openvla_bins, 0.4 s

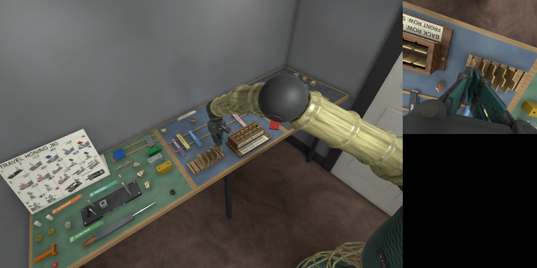R 90 40 1128, 10 70 71, -84 44 -31, 3. Base. Camera 954, -11 -70 -71

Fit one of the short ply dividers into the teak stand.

157 84 114 128 129 127 0 128 128 128
